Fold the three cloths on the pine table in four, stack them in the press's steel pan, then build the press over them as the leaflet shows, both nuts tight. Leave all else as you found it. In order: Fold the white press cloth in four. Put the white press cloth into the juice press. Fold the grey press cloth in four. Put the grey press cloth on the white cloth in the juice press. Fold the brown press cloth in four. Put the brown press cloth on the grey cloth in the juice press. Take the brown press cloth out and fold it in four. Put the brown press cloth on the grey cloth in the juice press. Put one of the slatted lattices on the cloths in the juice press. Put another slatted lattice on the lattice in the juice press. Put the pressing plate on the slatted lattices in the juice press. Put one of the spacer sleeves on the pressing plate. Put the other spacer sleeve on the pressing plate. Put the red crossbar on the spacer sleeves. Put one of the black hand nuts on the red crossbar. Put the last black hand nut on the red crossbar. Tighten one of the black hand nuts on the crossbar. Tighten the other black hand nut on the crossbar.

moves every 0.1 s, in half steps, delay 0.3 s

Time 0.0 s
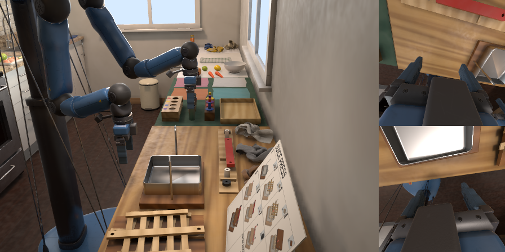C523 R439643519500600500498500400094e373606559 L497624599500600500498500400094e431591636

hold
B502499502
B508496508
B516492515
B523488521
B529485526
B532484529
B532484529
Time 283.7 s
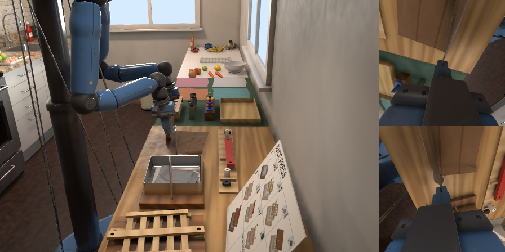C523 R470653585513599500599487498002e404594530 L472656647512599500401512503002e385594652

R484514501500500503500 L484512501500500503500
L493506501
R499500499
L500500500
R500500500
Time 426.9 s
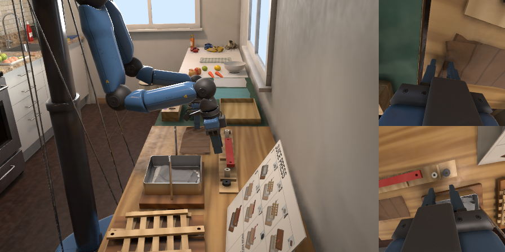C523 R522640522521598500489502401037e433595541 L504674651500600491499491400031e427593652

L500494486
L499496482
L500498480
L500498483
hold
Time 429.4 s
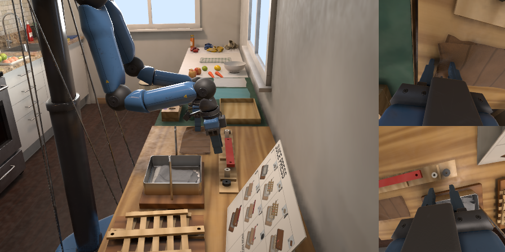C523 R522640522521598500489502401037e433595541 L505676647500600491495491401037e429592652

L497506491
L499504490497500500492
L497504489
L499504490499500499494
L499504490
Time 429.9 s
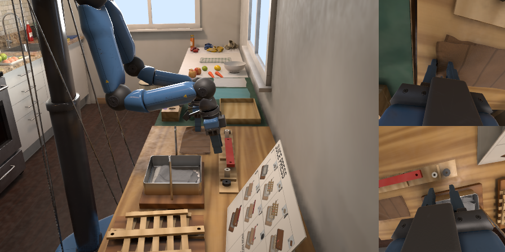C523 R522640522521598499489502401037e433595541 L505676647499600491495491401028e430592651

L497504491499500501492
L497504491499500501492
L497506491
hold
L497504497
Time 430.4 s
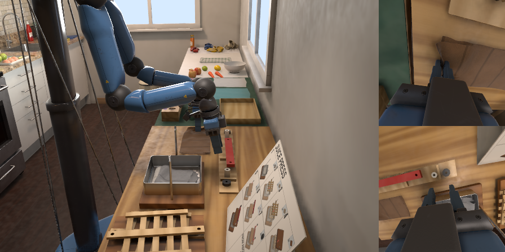C523 R522640522521598500489502401037e433595541 L505676644500600490495490401006e429592651

hold
hold
L497502497
L497498497
L497494500500500500495
L499490501
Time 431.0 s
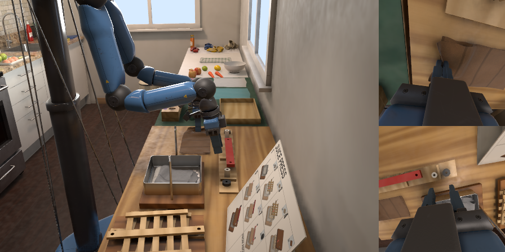C523 R522640522521598500489502401037e433595541 L505676643500600490495490401005e429592651

L500486500
L501484499503500500500
L499486499
L499486499
L500490500
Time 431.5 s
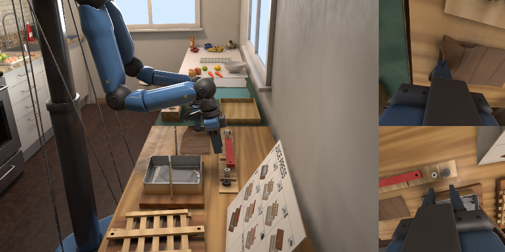C523 R522640522521598500489502401037e433595541 L505673643500600491495491401002e428593650

L500494500
hold
hold
hold
hold
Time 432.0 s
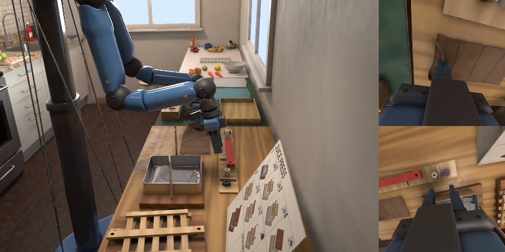C523 R522640522521598500489502401037e433595541 L505671643500600491495491401002e427593650

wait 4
L501502504
L501506507
L500508511
L501508513500500500510
L501506513500500500504
L501504513500500500514
L500502511
L500500508500500500529
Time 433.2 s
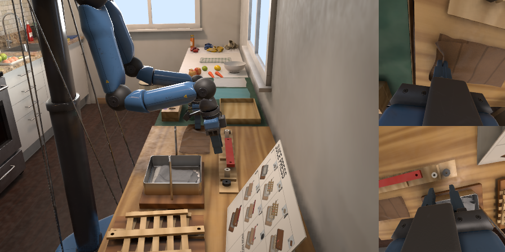C523 R522640522521598500489502401037e433595541 L505673646500600491495491401002e428593651

L500498506
L501496501501500499521
L500492497
L497490494503500500510
L499490490
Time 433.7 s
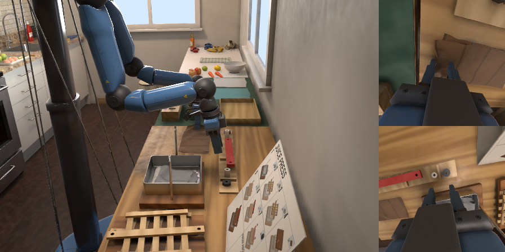C523 R522640522521598500489502401037e433595541 L505673648499600491495491401032e429593652

L499490487500500500504
L499492487
L499494490
hold
hold
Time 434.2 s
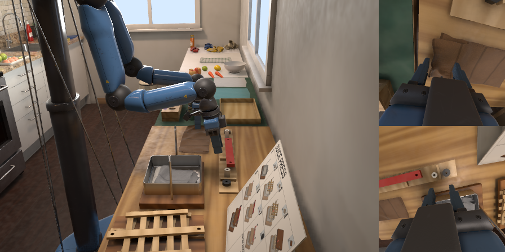C523 R522640522521598500489502401037e433595541 L505671646500600493495493400060e427593651

hold
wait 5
L500502506503504500500
L501504510503506500500
L501506510500508500500
L500508508500508500500
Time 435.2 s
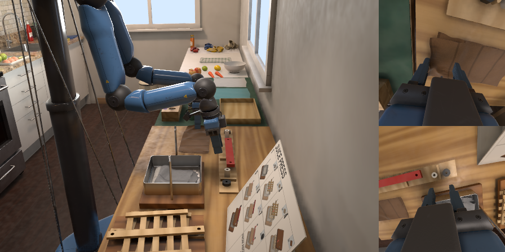C523 R522640522521598500489502401037e433595541 L505670645500600493494493400060e427593651

L501510504
L501512501
L500514500
L500512500
L499512499
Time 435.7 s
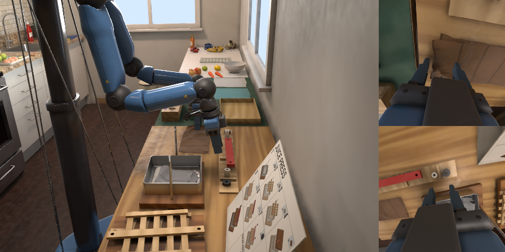C523 R522640522521598500489502401037e433595541 L505673647499600494489494401060e429593651

L499512499
L501508499
L500506497500500500493
L499506496
L499506493497502500486
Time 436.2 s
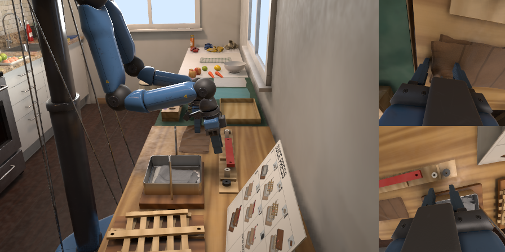C523 R522640522521598500489502401037e433595541 L505676647499600494489494401060e429592651

L499506490
L499506487496500501478
L499506484494500500500
L497506483493500501476
L496506484493500501500
